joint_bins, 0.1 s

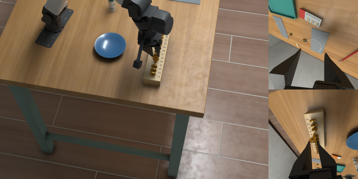R joints -7 22 84 64 74 -109, 488 -340 96, 20 26 -95, -94 -21 -25, 21. L joints -25 -6 116 54 61 -11, 333 342 112, 43 -34 -84, -6 91 -40, 75. Camera 769 -1142 1292, -21 46 -86, 92 39 -2

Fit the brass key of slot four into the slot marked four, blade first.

128 129 128 128 128 128 67 128 128 128 128 128 128 255
